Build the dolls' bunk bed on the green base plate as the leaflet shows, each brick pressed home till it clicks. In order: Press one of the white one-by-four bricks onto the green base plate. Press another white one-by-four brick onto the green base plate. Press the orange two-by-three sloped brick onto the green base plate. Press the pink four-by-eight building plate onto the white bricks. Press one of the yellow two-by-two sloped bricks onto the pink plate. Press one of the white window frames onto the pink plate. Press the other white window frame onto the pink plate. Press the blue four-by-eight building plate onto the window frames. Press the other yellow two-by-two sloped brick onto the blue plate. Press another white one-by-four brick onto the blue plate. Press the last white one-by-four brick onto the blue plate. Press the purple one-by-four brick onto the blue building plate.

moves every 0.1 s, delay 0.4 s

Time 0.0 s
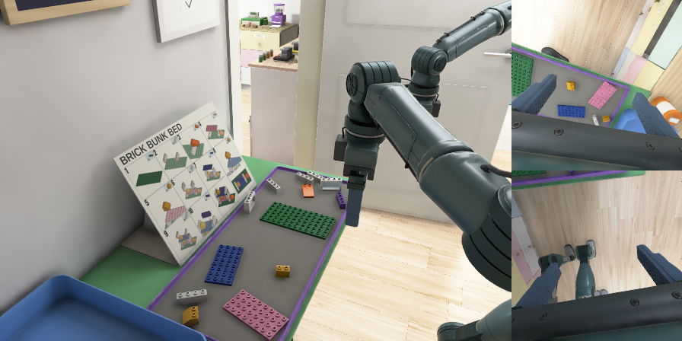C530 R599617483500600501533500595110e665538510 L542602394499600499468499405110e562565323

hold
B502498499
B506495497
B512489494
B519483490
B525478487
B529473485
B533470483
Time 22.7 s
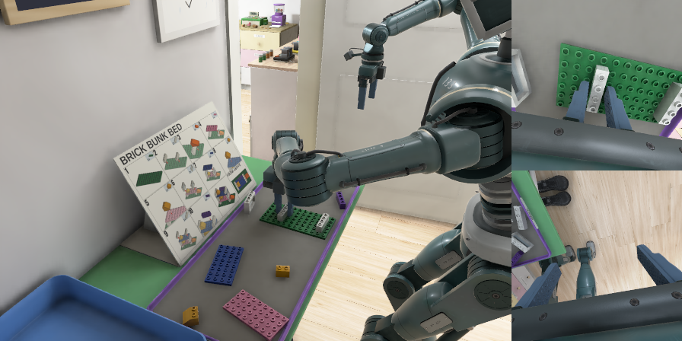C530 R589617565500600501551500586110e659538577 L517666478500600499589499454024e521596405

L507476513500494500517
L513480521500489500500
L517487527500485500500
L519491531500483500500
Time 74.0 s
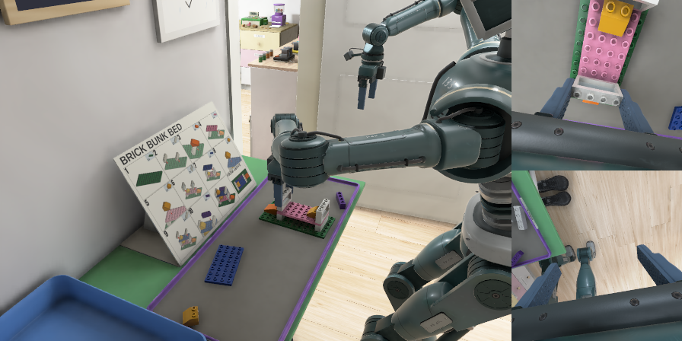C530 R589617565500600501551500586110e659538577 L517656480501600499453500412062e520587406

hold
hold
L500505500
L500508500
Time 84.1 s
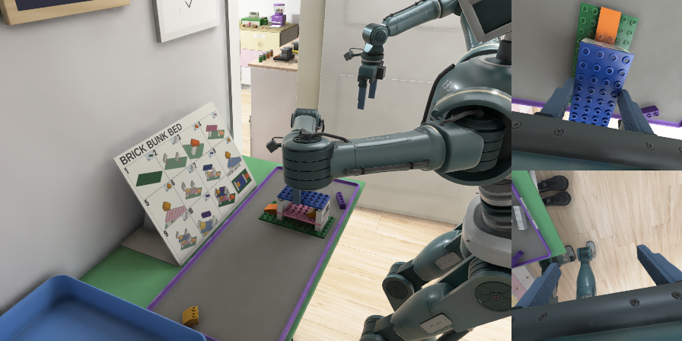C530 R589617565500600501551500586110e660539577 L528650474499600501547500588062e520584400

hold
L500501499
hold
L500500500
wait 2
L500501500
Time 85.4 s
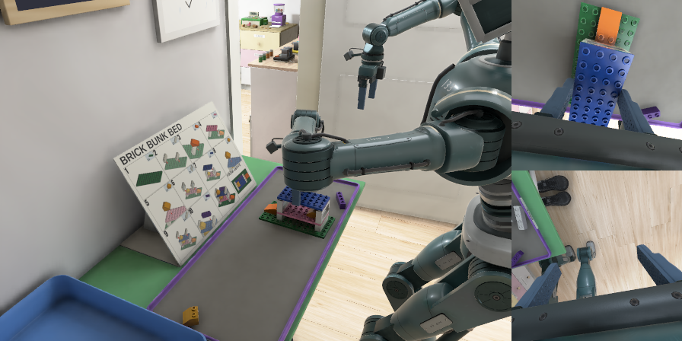C530 R589617565500600501551500586110e660539577 L528651474499600501547500588062e520585400

L500512500
L500515500
L500516500
L500515499
L500515499500500499500
hold
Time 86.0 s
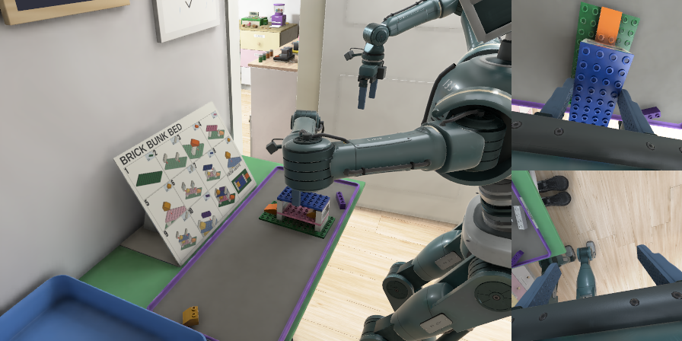C530 R589617565500600501551500586110e660539577 L528652474499600501547500588062e520585400

hold
L500507500
L500501500500500499510
L500500500500500499509
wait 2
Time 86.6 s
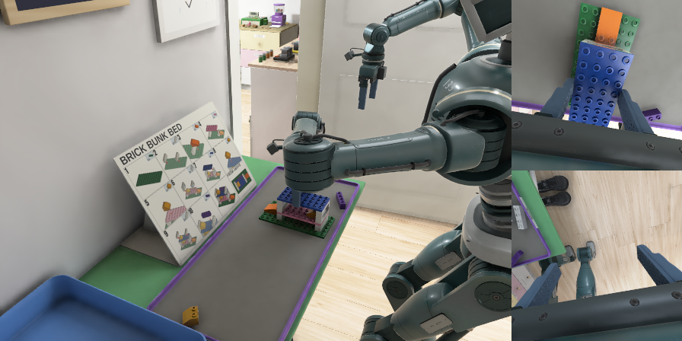C530 R590617565500600501551500586110e660539577 L528652474498600501547500588062e520585400

hold
hold
L500492500
L499485498500500500470
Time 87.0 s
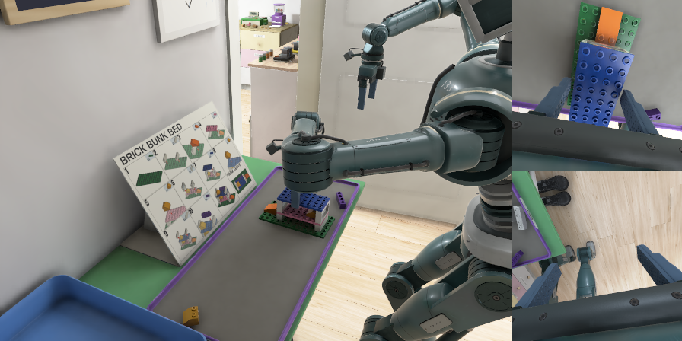C530 R589617565500600501551500586110e660539577 L528652474498600501547500588071e520585400

L491485488500499500500
L483489477500498500500
L475493467500495500500
L471496461500493500500
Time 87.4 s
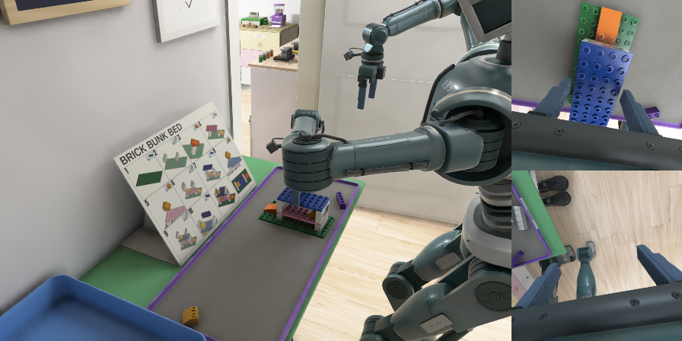C530 R589617565500600501551500586110e660539577 L528649474499600501547500588066e520584399

L469498458500491500500e514496464
L468499457499490500500
L467500456499489500500
L468502456500489500500
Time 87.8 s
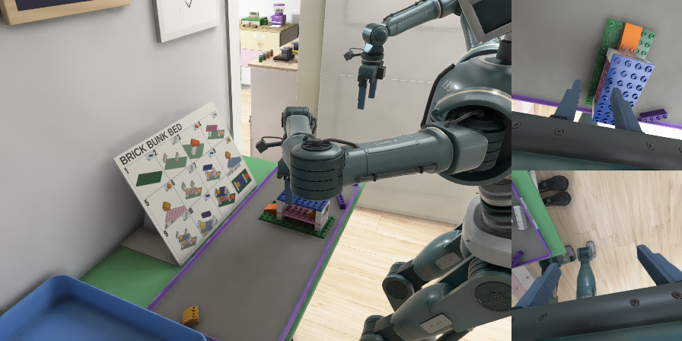C530 R589617565500600501551500586110e660539577 L518645461499600501541500591041e524583386

L468503457500489500500
L468503457499489500500
L468503457499489500500
L468504457500490500500
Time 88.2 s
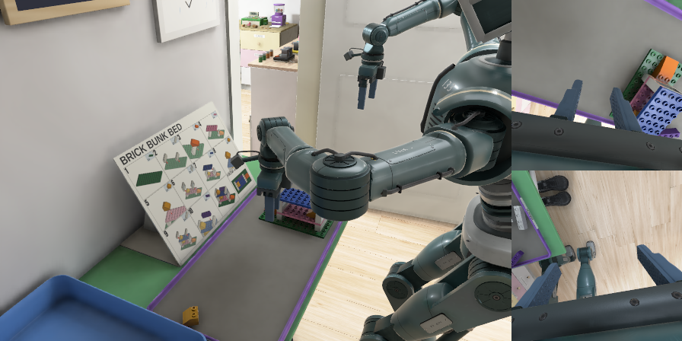C530 R589617565500600501551500586110e660539577 L504645443499600501526499596041e531582372

L468506457500490500500
L468507457499489500500
L469508457499489501500e502498496
L469509458500489501500
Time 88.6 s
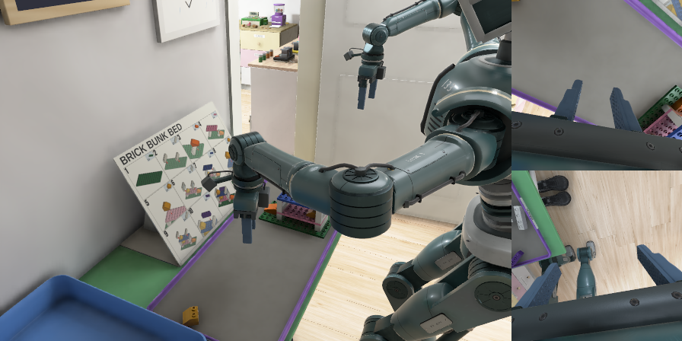C530 R589617565500600501551500586110e660539577 L490647425500600501511499599041e536583365

L469511459500490500500
L471514462500492500500
L475516467499494501500
L481518473499496501500
